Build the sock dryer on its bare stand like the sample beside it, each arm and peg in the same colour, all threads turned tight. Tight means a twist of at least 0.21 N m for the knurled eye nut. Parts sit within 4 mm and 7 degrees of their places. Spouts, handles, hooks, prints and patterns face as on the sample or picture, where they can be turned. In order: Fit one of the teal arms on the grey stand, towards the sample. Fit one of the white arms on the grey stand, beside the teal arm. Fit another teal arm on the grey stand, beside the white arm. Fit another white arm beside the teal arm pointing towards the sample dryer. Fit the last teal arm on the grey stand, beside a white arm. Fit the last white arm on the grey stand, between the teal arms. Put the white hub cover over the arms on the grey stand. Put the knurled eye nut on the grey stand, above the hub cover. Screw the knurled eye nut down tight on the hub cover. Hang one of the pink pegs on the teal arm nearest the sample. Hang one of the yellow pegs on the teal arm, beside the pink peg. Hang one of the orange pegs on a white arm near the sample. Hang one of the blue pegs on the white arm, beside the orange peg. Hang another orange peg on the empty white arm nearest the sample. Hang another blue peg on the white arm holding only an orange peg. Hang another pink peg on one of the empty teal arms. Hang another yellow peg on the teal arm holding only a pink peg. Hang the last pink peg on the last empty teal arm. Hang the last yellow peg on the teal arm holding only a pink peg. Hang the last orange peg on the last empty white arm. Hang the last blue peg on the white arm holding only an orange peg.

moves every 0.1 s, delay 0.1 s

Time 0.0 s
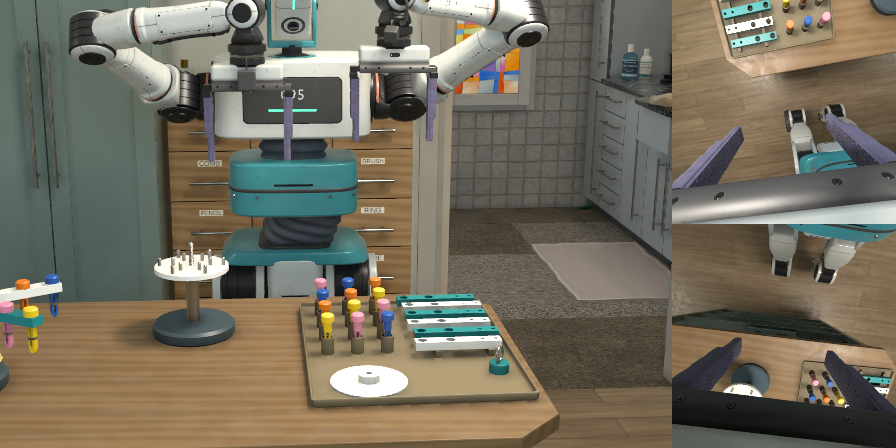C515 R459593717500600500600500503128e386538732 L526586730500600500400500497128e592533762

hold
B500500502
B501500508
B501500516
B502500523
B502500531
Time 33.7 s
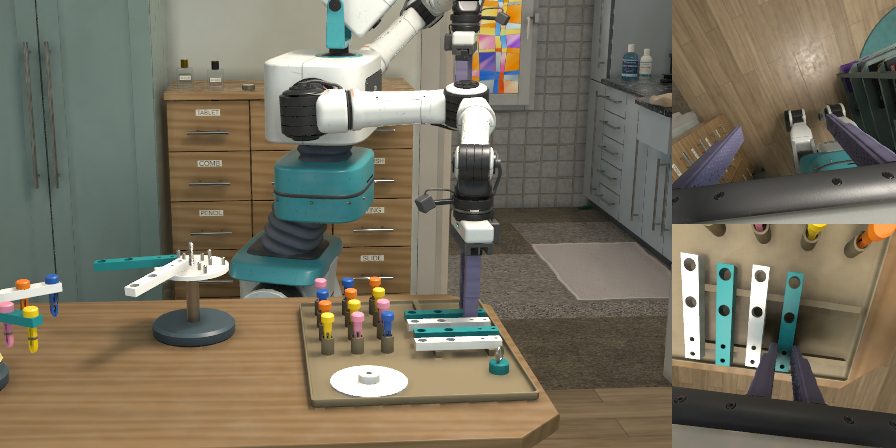C515 R555651663500600500494500600020e561571737 L572586829500600500480500402128e556533901

R489467499500495500500
R479458497500489500500
R466459495500479500500
R454465494500471501500e495473486
R446472493501467501500e493472478
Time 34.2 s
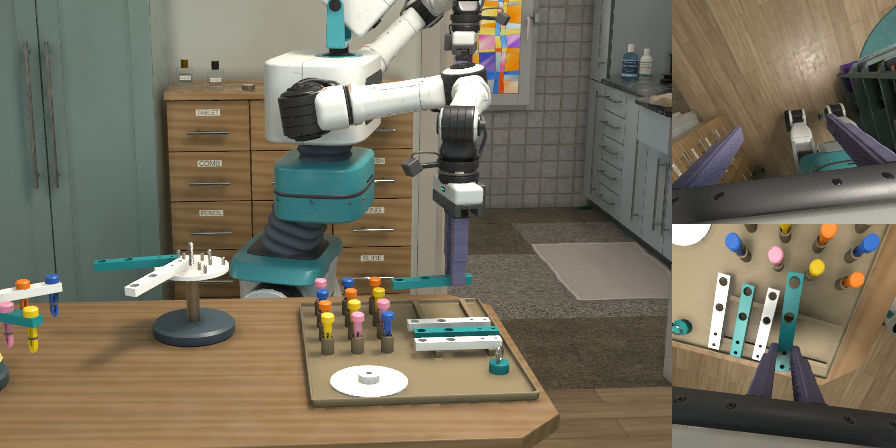C515 R546633662500600499476501597020e560561736 L572586829500600500480500402128e556533901

R443478492500466501500
R442483492500465501500
R441486492500465501500
R441488492500465501500
R440490492500465501500
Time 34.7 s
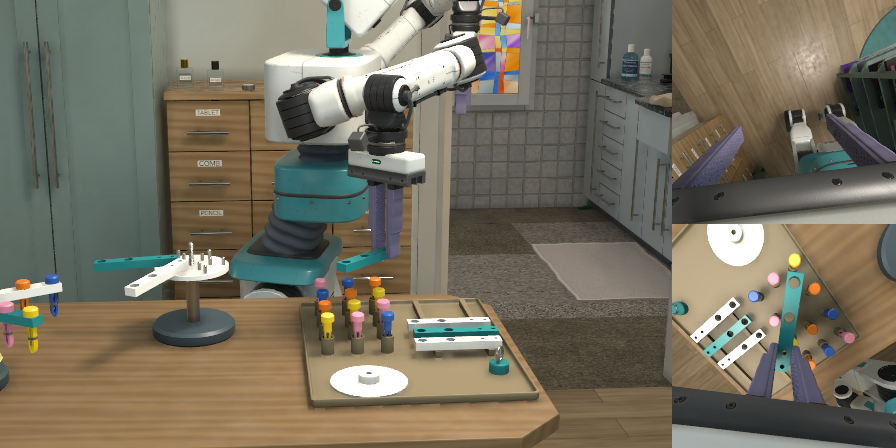C515 R516622658501600500423501564020e555547722 L572586829500600500480500402128e556533901

R440492492500465501500e471471462
R439494492500465501500
R439495491500464501500
R440496491499464501500
R440498491499465500500
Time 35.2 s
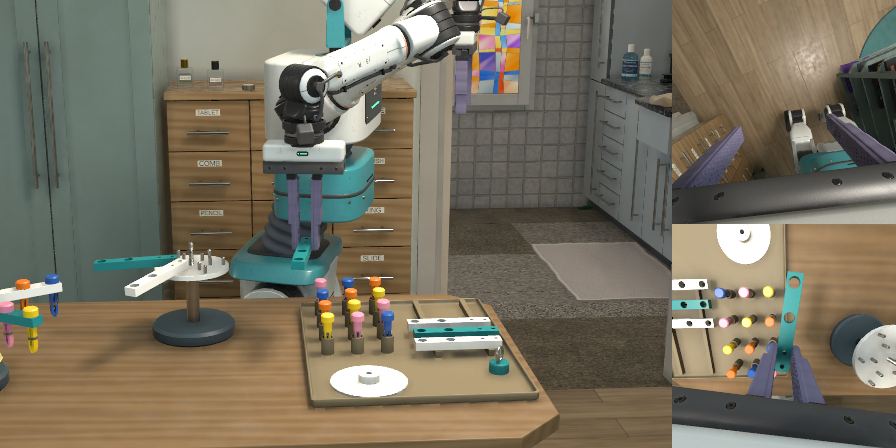C515 R483618654501600501400501503020e538532701 L572586829500600500480500402128e556533901

R440499491500467501500
R442501492500473501500
R448502492499480501500
R461502494499488501500
R475502496
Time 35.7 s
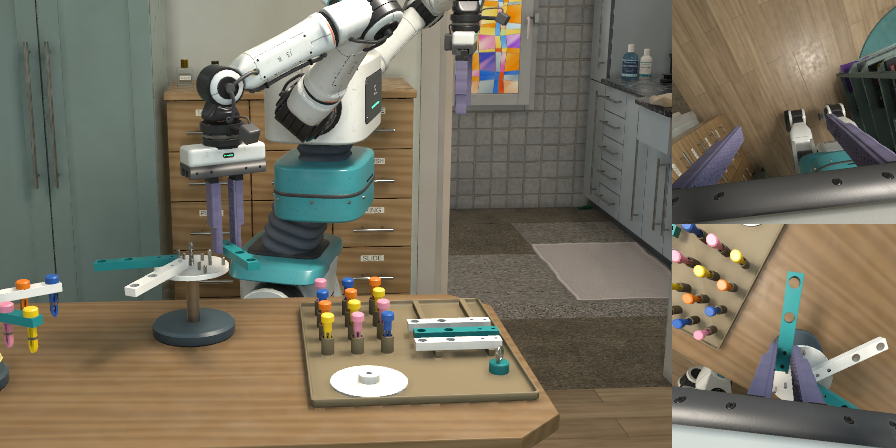C515 R451618650501600501413501451020e511524685 L572586829500600500480500402128e556533901

R488501498
R496500499
hold
R501500500500499500500
hold
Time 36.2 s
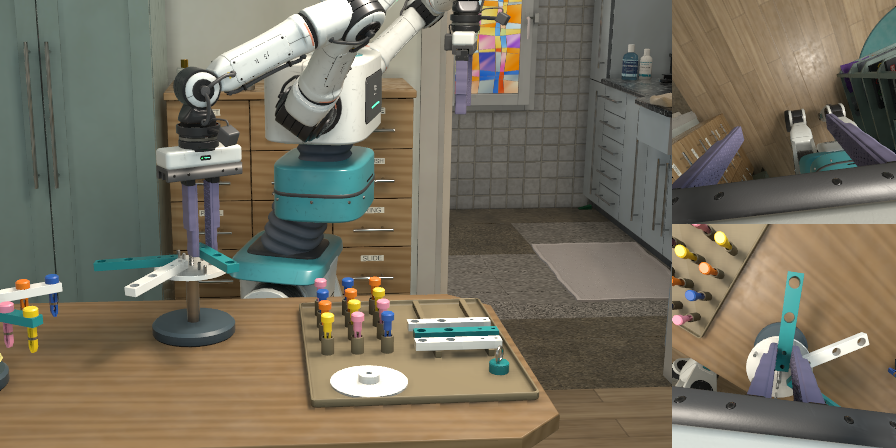C515 R444619649500600500415500448020e506524682 L572586829500600500480500402128e556533901

hold
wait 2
R500501499500501500500
R500503499
R500505499500501500500
R501506500
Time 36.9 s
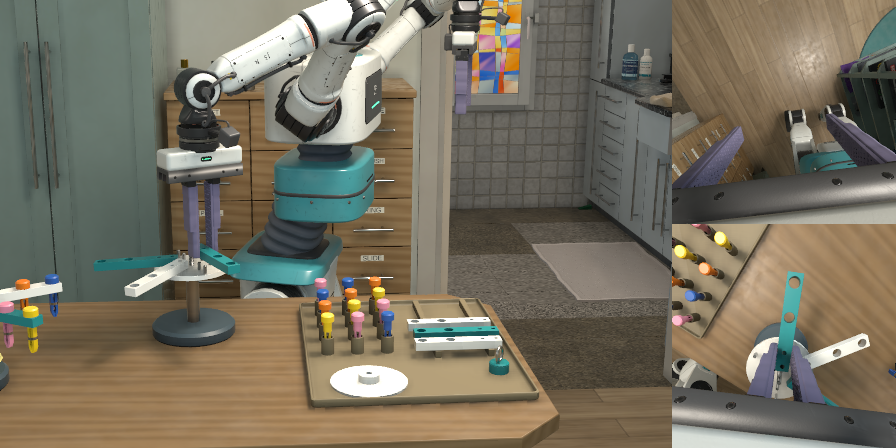C515 R444619649500600500415500448020e506524681 L572586829500600500480500402128e556533901

R501506500
R500506500
R500506500
R500505500
R500505500
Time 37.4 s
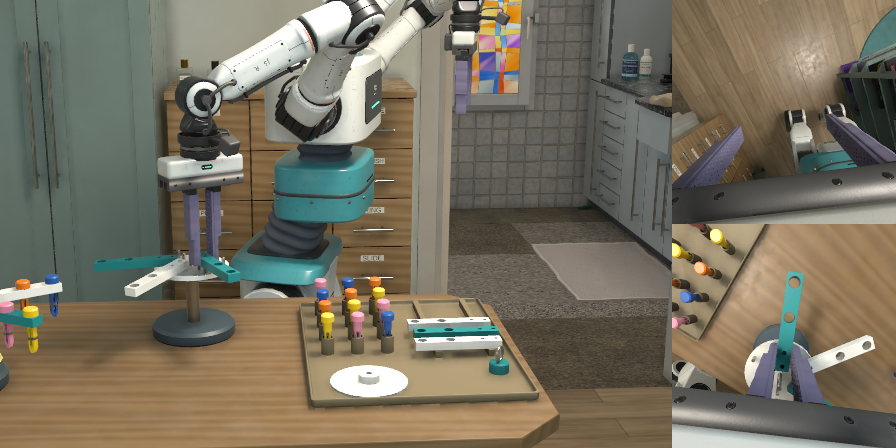C515 R445622649500600500414500448020e506525681 L572586829500600500480500402128e556533901

R500505500
R500506500
R500506499
hold
R500501500
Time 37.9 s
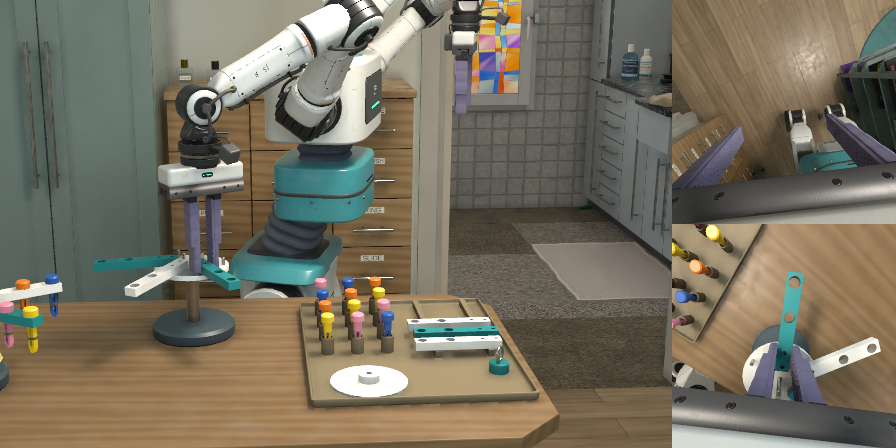C515 R445626649500600500414500448020e505526680 L572586829500600500480500402128e556533901

hold
hold
R500500500500501500510
R500500500500501500509
R500500500500500500500
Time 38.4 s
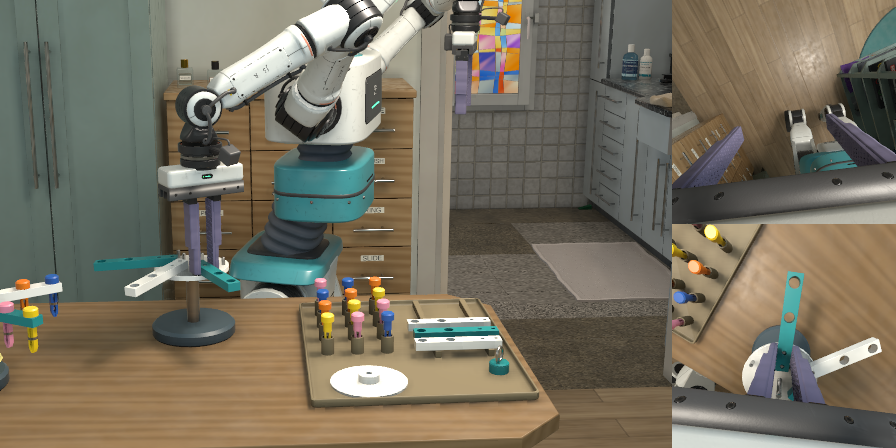C515 R445626649500600500414500449020e505526680 L572586829500600500480500402128e556533901

hold
R500499500
R500492500
R501483500
R507479500500499500500
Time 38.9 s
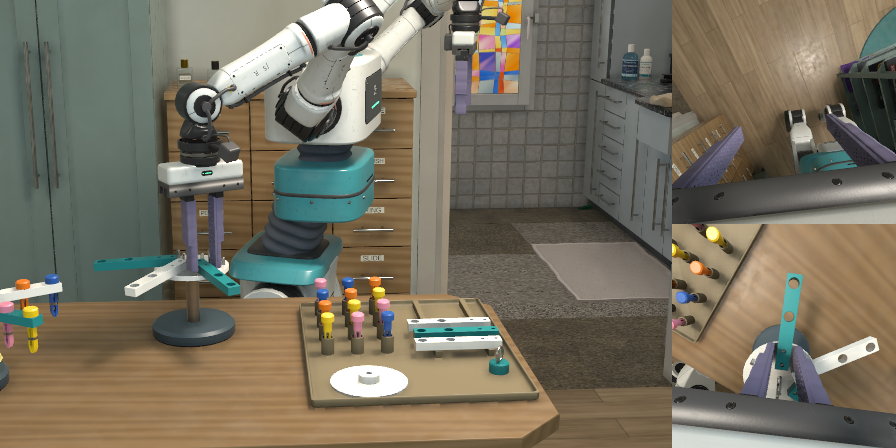C515 R445624649500600500414500449029e505526680 L572586829500600500480500402128e556533901

R516480501500498500500
R533487501500494500500
R549495502500490500500
R557502502501485500500
R560506502501482500500
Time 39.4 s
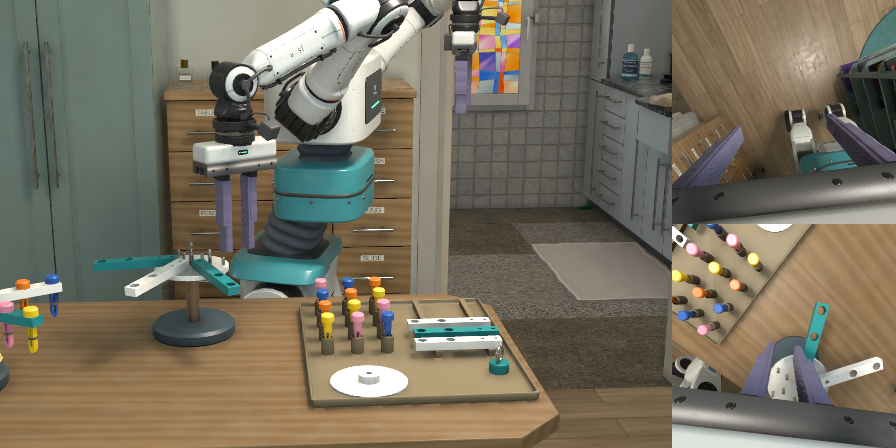C515 R461617649500600500421500439029e516522689 L572586829500600500480500402128e556533901

R561510503500481499500
R561512503500481499500
R560513502500480499500
R560515502500480499500
R560516502500481499500
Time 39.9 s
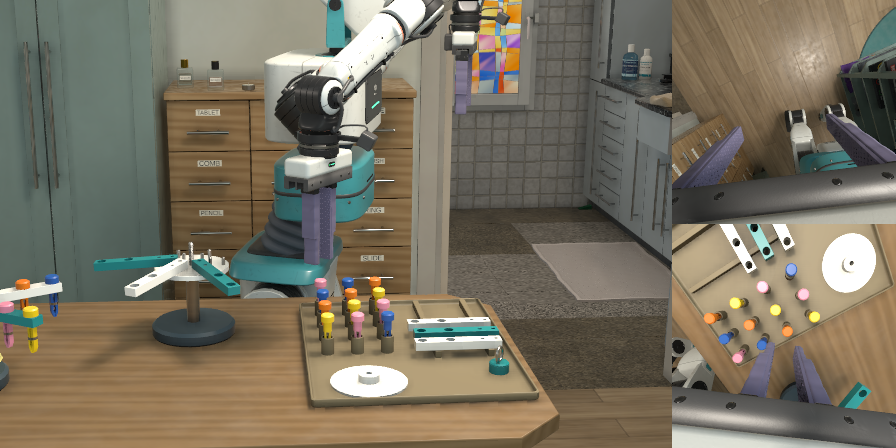C515 R494623650499600500448500414029e533523705 L572586829500600500480500402128e556533901

R559516502500481499500
R559517502500480499500
R560517502500480499500
R559518502500481499500
R558519502500481499500
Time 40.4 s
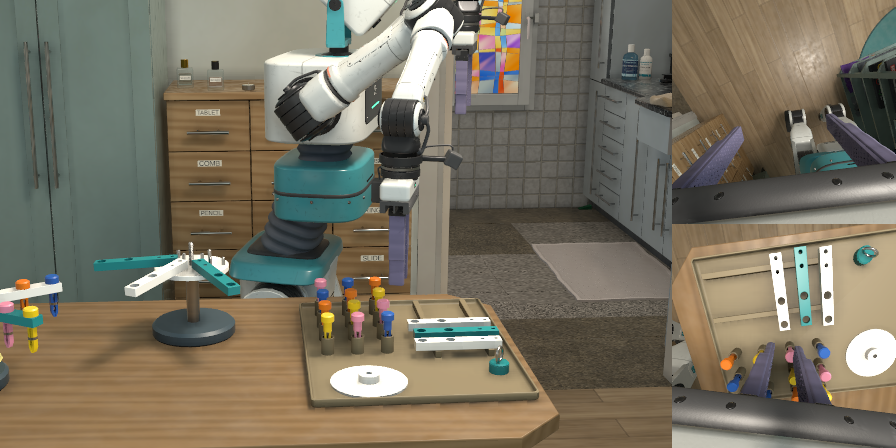C515 R527632652499600500483500401029e543528715 L572586829500600500480500402128e556533901

R556519502500484499500
R552518502500488499500
R540515501500493499500
R526511501500497499500
R513506500500499499500
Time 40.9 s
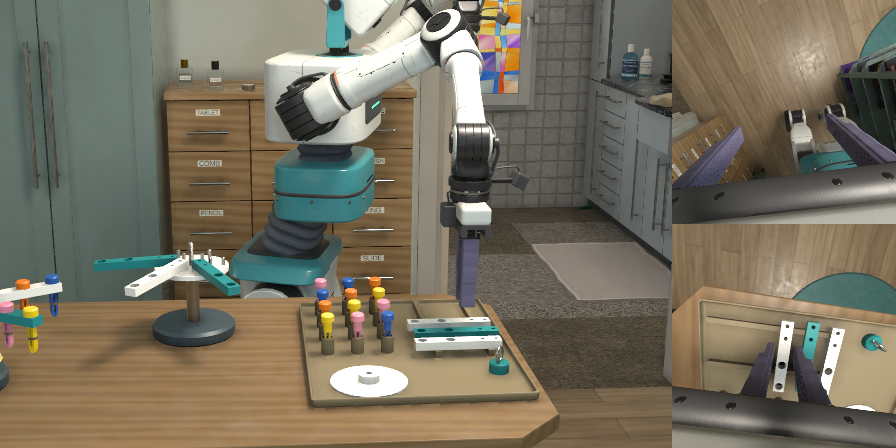C515 R553641653499600500506500400029e550538718 L572586829500600500480500402128e556533901

R504502500
R501500499
hold
R500500500
R499506500
R499512500
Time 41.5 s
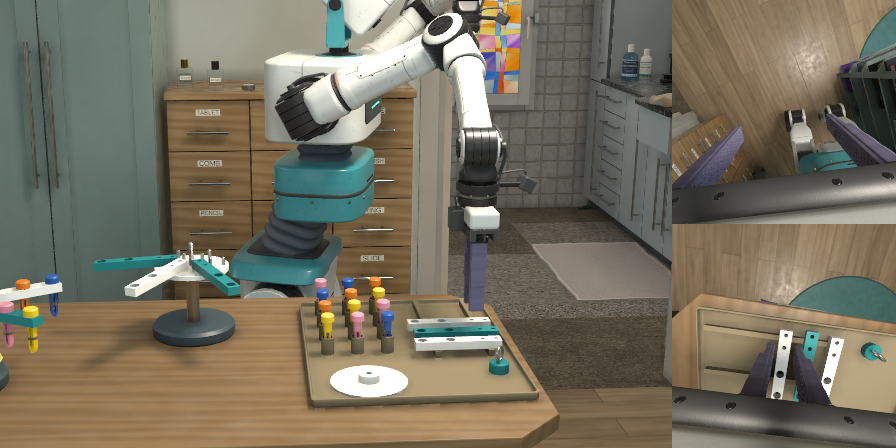C515 R555643653500600500506500400029e551539718 L572586829500600500480500402128e556533901

R499517500
R500518500
R500513500
R500508500500500500471
R500504500
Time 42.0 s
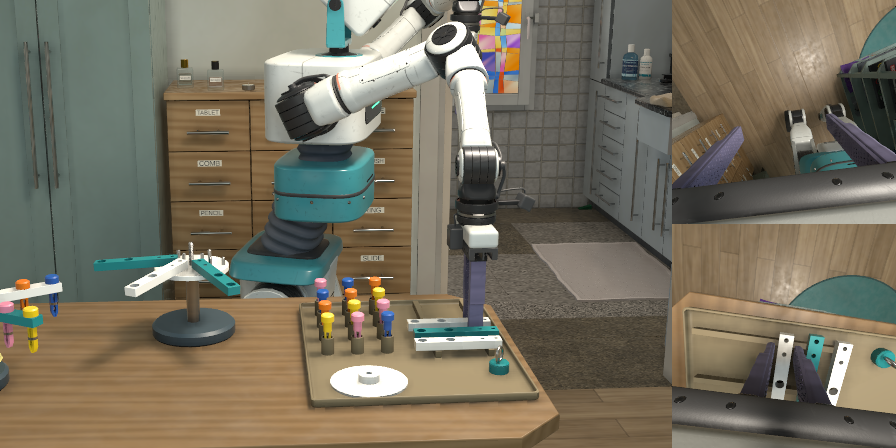C515 R555651653500600500506500400029e552543716 L572586829500600500480500402128e556533901

hold
hold
hold
R500492500
R499482500
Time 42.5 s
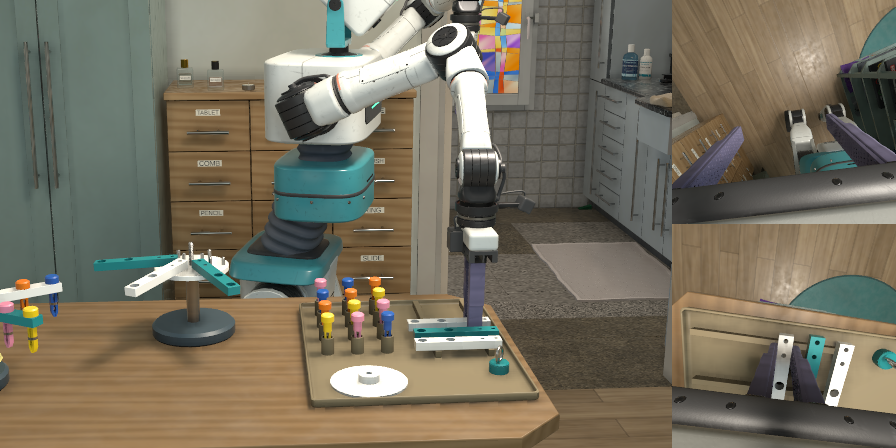C515 R555651653500600501506501400020e552544716 L572586829500600500480500402128e556533901

R493469501500501500500
R485459502500503500500
R472456504500507500500
R462459505500511501500
R454465507501513501500
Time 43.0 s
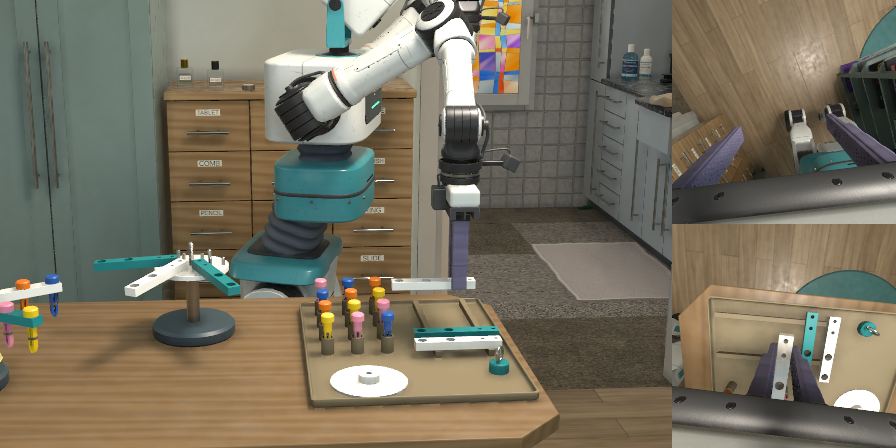C515 R546632654501600500499500400020e548533721 L572586829500600500480500402128e556533901

R450470507501514501500
R447474507500515501500
R445477507500515501500
R445480508500515501500
R444483508501515501500
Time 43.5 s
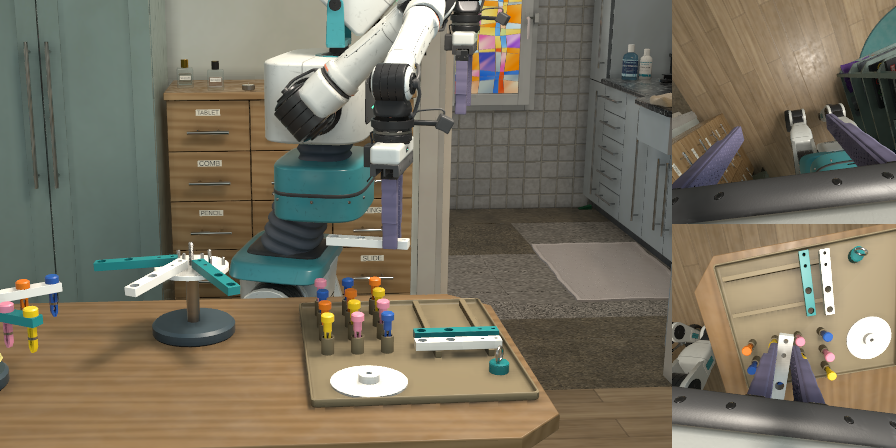C515 R518617658501600500472500404020e540522724 L572586829500600500480500402128e556533901

R443485507501515501500
R442487507500515501500
R442489508500515501500
R441490508500515501500
R441492507500515501500
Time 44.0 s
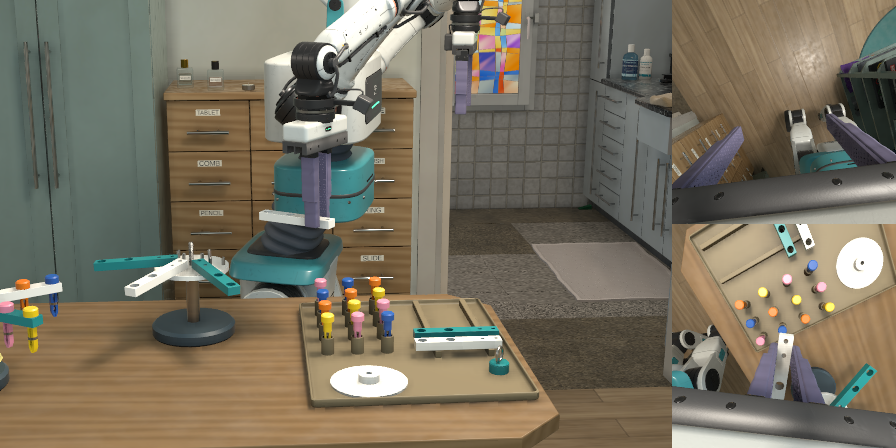C515 R487609662501600500446501416020e531515718 L572586829500600500480500402128e556533901

R441494507500515501500
R440497507500515502500
R440499507500515502500
R440503507500515501500
R441507507500514501500
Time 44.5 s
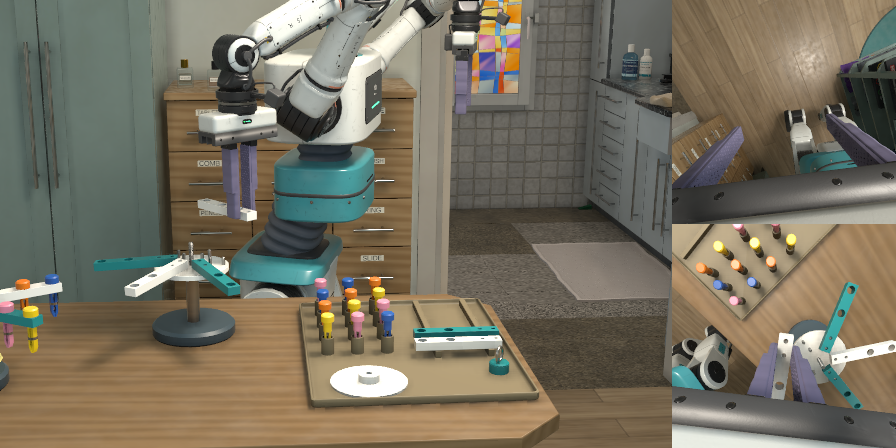C515 R456607667501600500424501435020e515510705 L572586829500600500480500402128e556533901

R445514506500511501500e467510465
R453520505500508502500e475521459
R468522503500505502500e483520468
R483519501e491516479
R493512500e498510488
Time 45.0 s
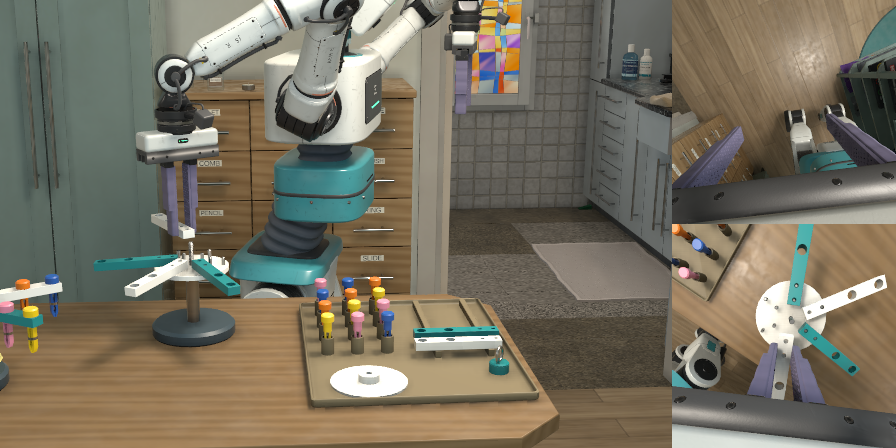C515 R432617670501600500414501448020e498516687 L572586828500600500480500402128e556533901

hold
hold
hold
R500500500
R500503500
R500505501
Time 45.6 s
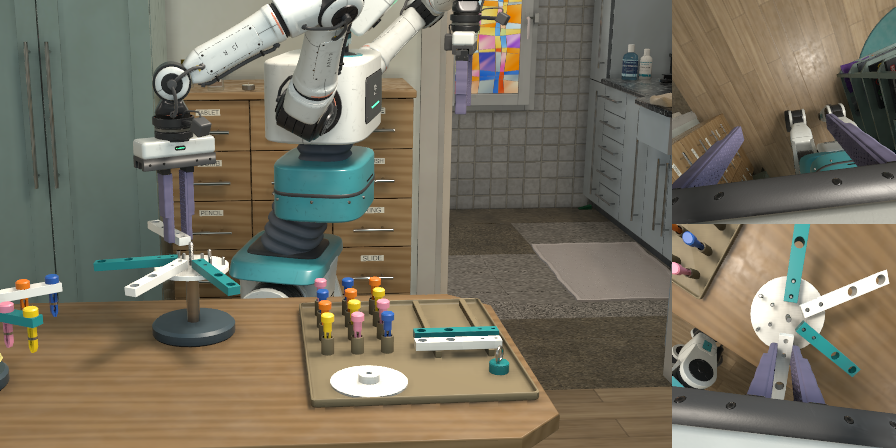C515 R431619670500600500415500448020e497518684 L572586829500600500480500402128e556533901

R500506501
R500506501
R499506500501501500500
R500505500
R500505500500500500500e501505496
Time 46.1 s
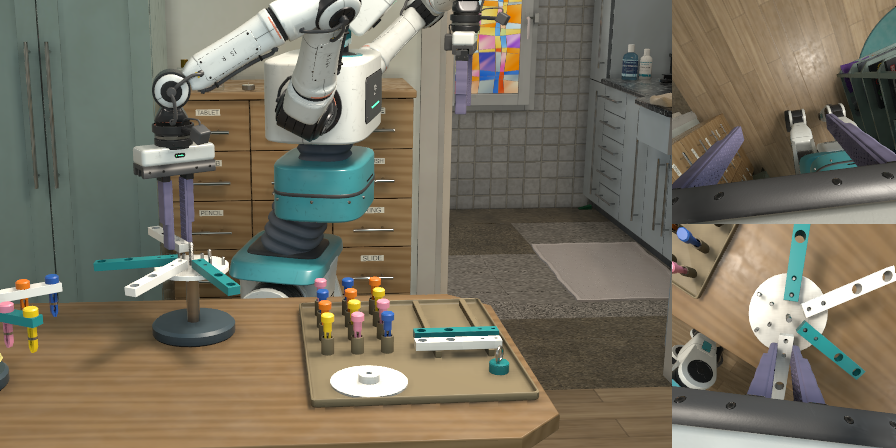C515 R431622670500600501414501449020e496519683 L572586829500600500480500402128e556533901

R500506500e502506495
R500506500e501506495
R500506500e501505495
R500505500e501505495
R500504500
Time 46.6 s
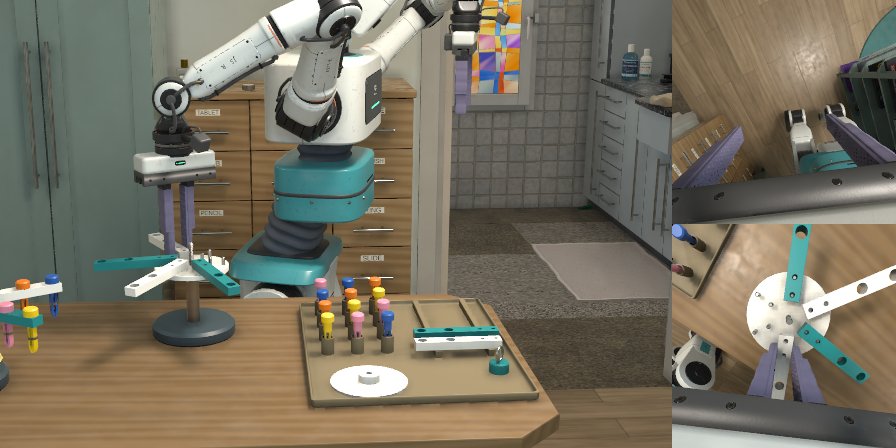C515 R431625670500600500414501449020e496522681 L572586829500600500479500402128e556533901

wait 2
R500499500500500500510
R500500500500500500509
hold
R500500500
hold
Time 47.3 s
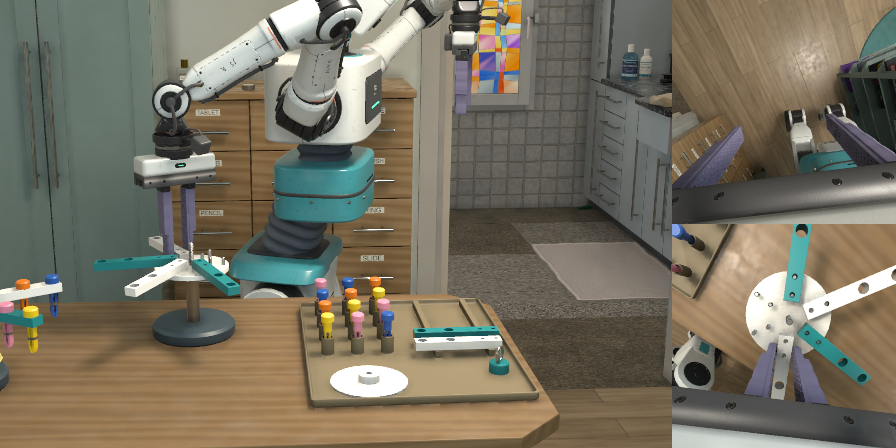C515 R431626670500600500414500449029e496523680 L572586829500600500480500402128e556533901

R500494500
R500485500
R503475499
R510467498500498500500
R523469495500495500500
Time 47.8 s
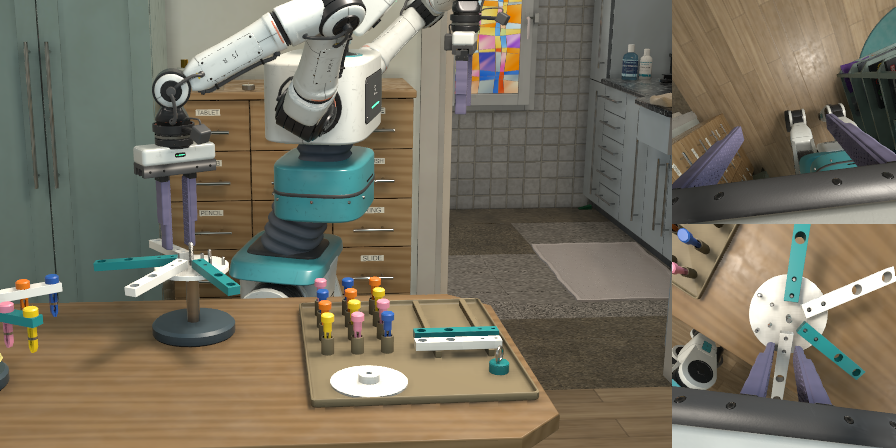C515 R432620670500600500414500449029e499521682 L572586829500600500480500402128e556533901

R538477492500492500500
R549487489500489500500
R555496487500486500500
R557503487500485499500
R557507487500484499500e535508524
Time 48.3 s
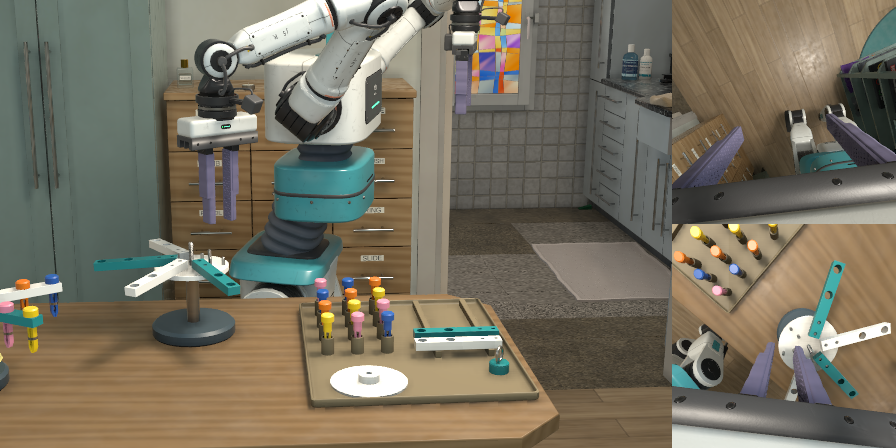C515 R453609665499600500424499435029e519519695 L572586829500600500480500402128e556533901

R557510487500484499500e531510523
R557512487500484499500
R556514487500484499500
R556515487500484499500
R556516487500484499500
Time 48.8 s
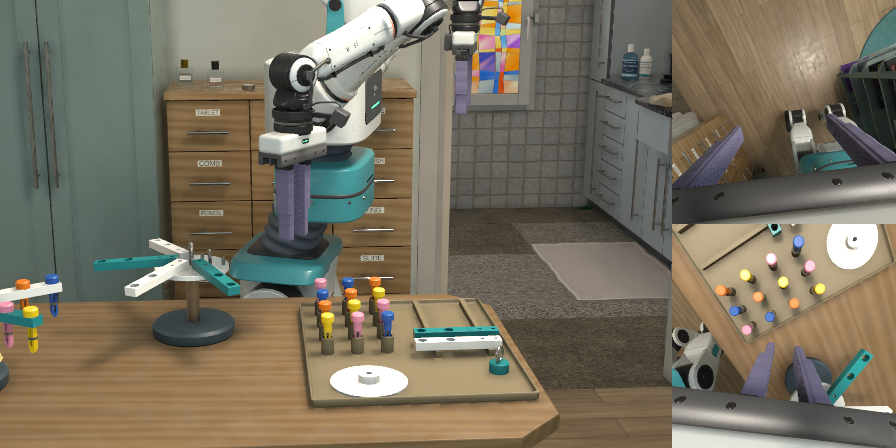C515 R484615659499600500447500415029e536524708 L572586829500600500480500402128e556533901

R555517487500484499500
R554518486500484499500
R555519486499484498500
R554520487499484498500
R554520488500484499500
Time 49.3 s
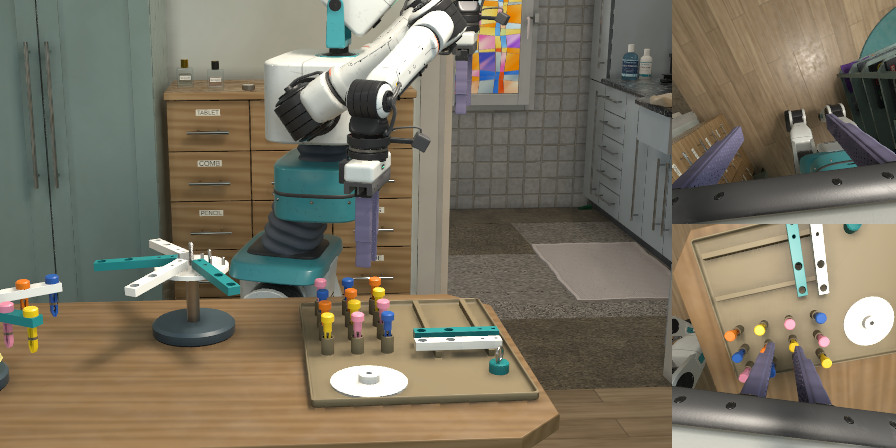C515 R514625652499600501475500403029e545531715 L572586829500600500480500402128e556533901

R554521487500484499500
R554522487500485499500
R551522488499488499500
R547521489499491499500
R537517491499494499500
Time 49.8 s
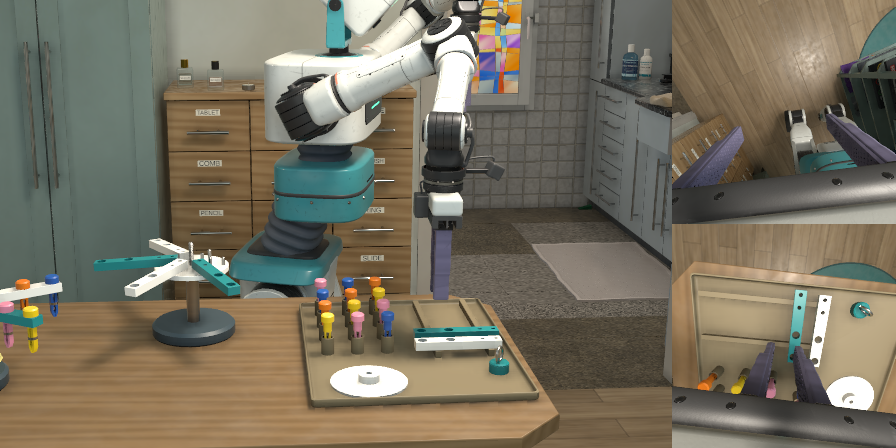C515 R543636645499600501503501400029e551542714 L572586829500600500480500402128e556533901

R525513493
R513508496
R505503498500500499500
hold
hold
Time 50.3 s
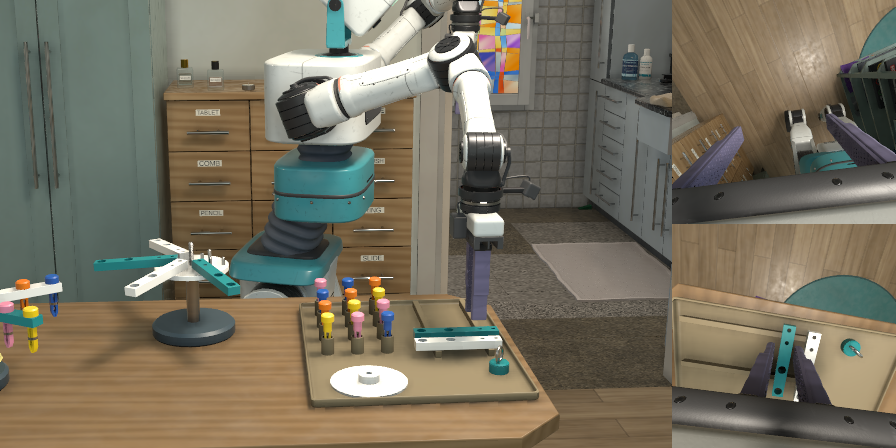C515 R555643642500600500509500400029e553548712 L572586829500600500480500402128e556533901

hold
R502501500500501500500
R504503499500502500500
R505508499
R504512499500501500500
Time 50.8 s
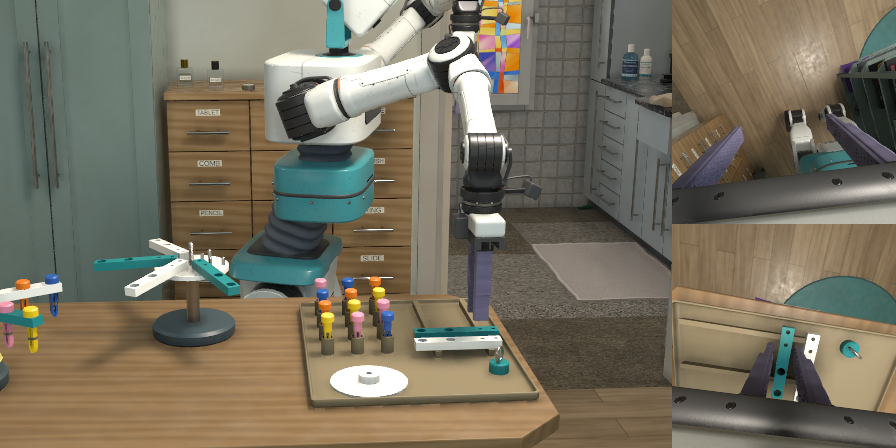C515 R556643642500600500508500400029e553549712 L572586829500600500480500402128e556533901

R502515500500501500500
R500516500
R500512500
R500508500500500500471
hold
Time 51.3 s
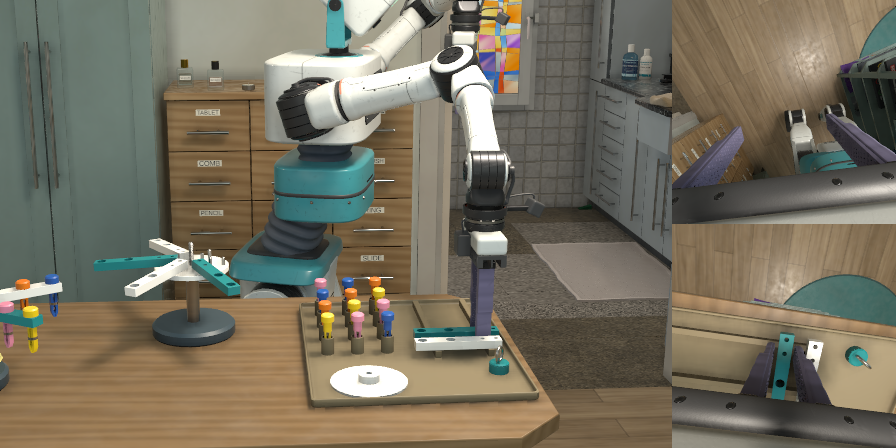C515 R557650642500600501506501400029e554553710 L572586829500600500480500402128e556533901

hold
hold
hold
hold
R500498500
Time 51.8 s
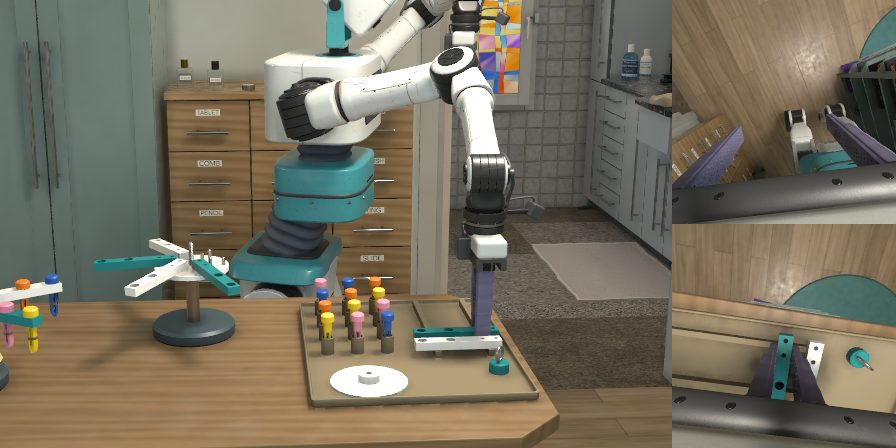C515 R557651642500600501506501400020e554554710 L572586829500600500480500402128e556533901

R500491500
R499481500
R493468502500504500500
R484460504500509500500
R470460507500517500500
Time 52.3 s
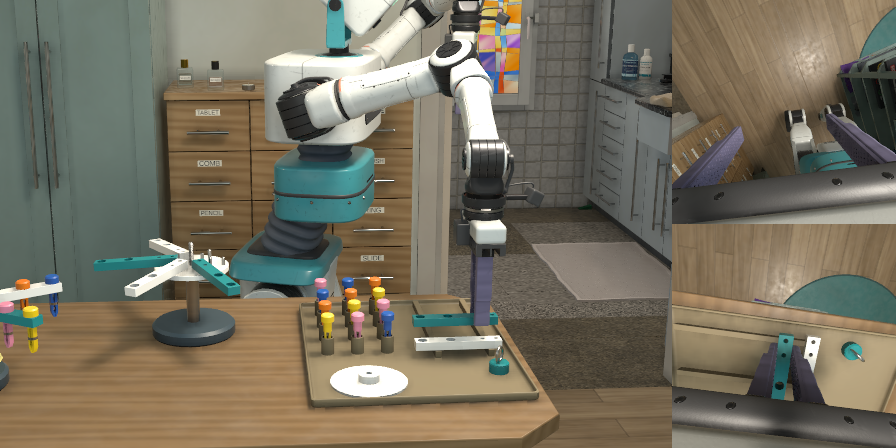C515 R556643642500600500504500400020e553549712 L572586829500600500480500402128e556533901

R459465510500524500500
R452472512500529501500
R449477513501532501500
R446482514501533501500
R445485514500533501500
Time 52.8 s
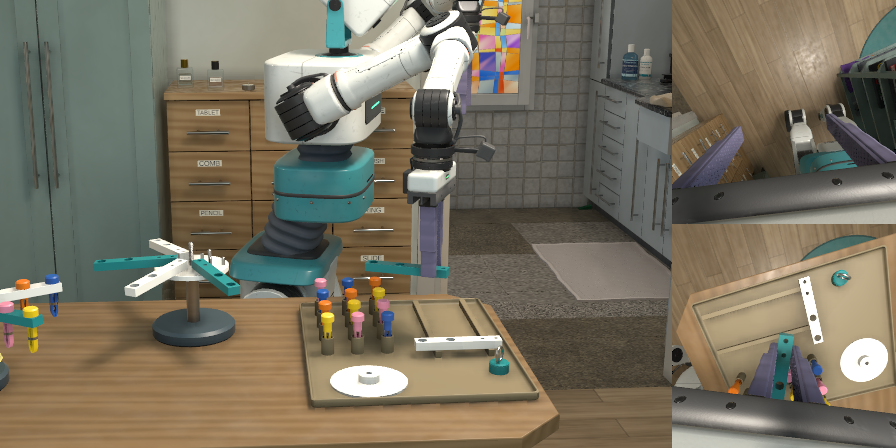C515 R534625648501600500459500409020e550537718 L572586829500600500480500402128e556533901

R444488513500533501500
R444490513501532501500
R444493514501532501500
R444494514500533501500
R443495514500533501500
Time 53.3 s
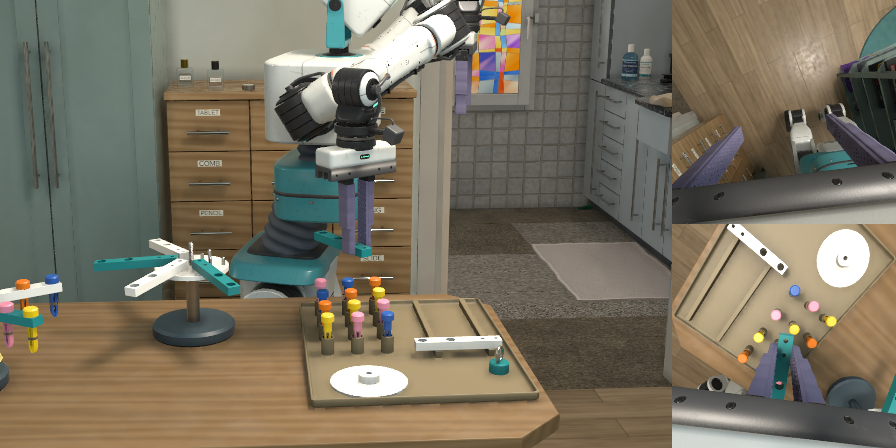C515 R504619655501600500414501450020e546533714 L572586829500600500480500402128e556533901

R443496514500532501500
R443497514500532501500
R443498514500532501500
R443499514501532501500
R444500513501531501500
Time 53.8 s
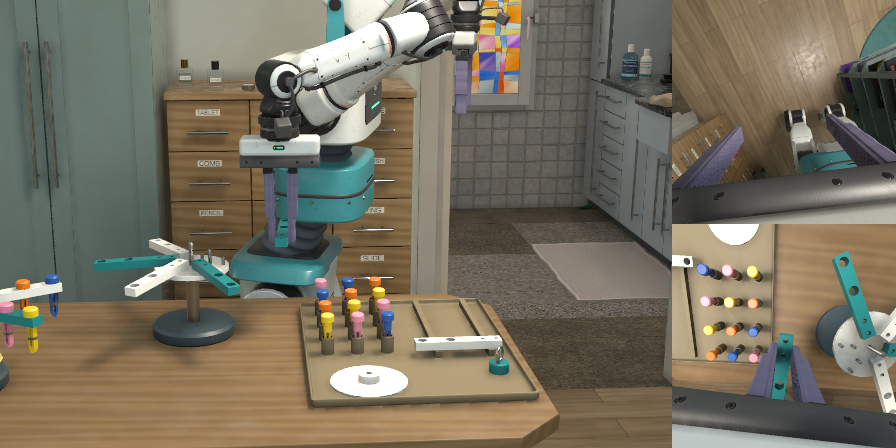C515 R473617663501600499400501510020e536531698 L572586829500600500480500402128e556533901

R447501513500524501500
R452502512500516501500
R465503509500508501500
R477504505500503501500
R489502502
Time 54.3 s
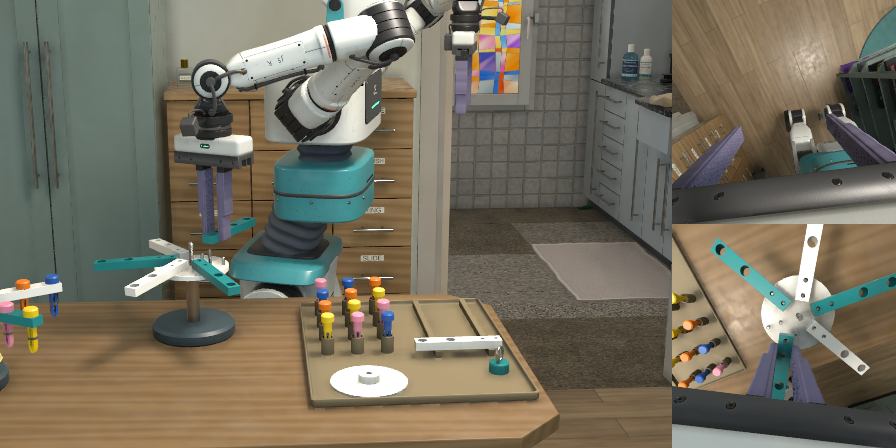C515 R446618670501600500412501547020e518532681 L572586829500600500480500402128e556533901

hold
hold
hold
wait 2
R500501500
R500504500500501500500
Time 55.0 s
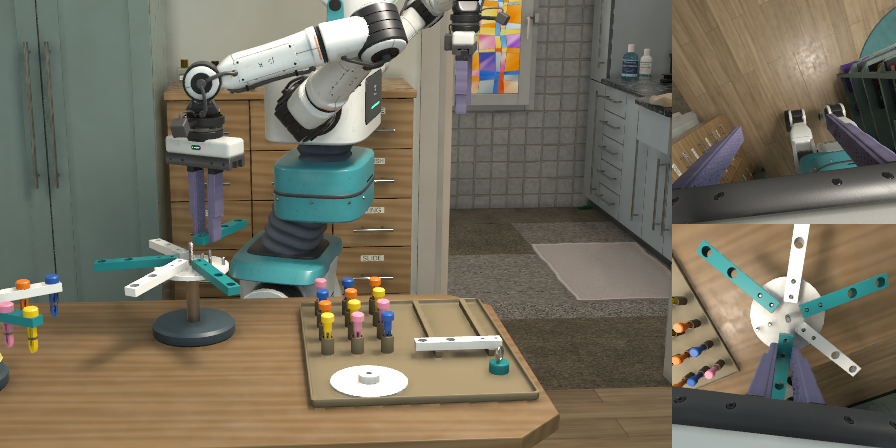C515 R444618670500600500412500548020e516532680 L572586829500600500480500402128e556533901

R501506501
R500506501
R500505501
R500505500
R500506500500501500500
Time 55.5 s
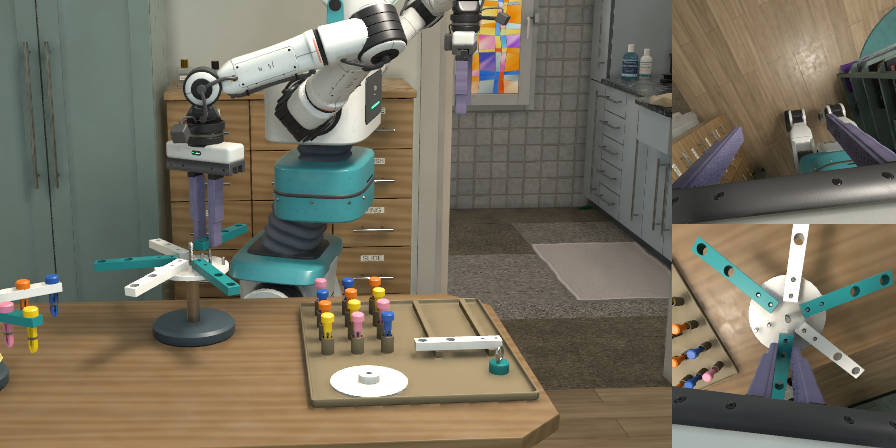C515 R444621671500600500412500548020e516533679 L572586829500600500480500402128e556533901

R500506500
R500506500
R500506500
R500507500
R500505500
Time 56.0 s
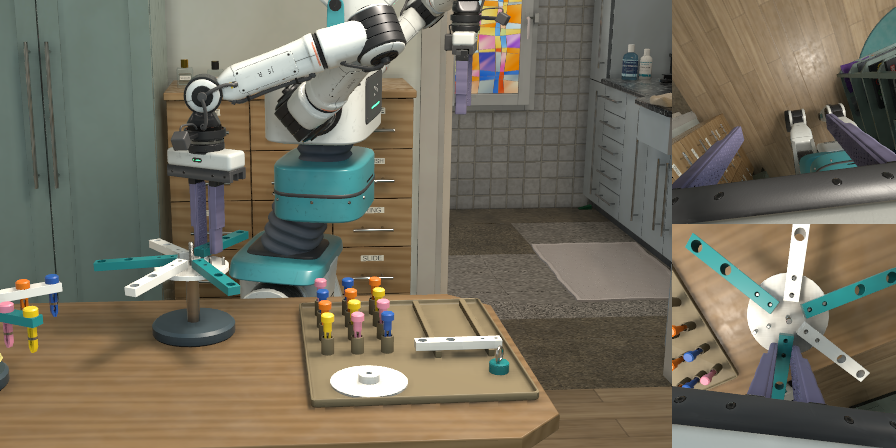C515 R444624671500600500413500549020e515533679 L572586829500600500480500402128e556533901

R500503500
hold
hold
R499500500500500500510
R499500500500500500509
hold
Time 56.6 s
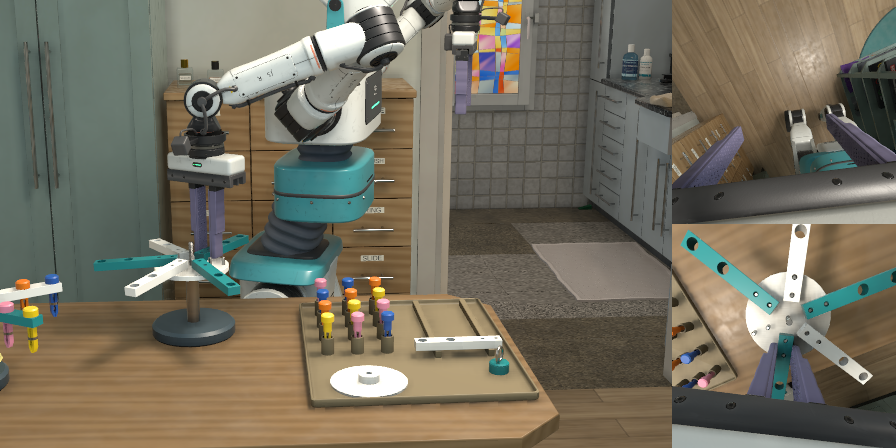C515 R444626671500600500413500549020e515533678 L572586829500600500480500402128e556533901

hold
hold
R501493500
R501484500
R506479498500499500500
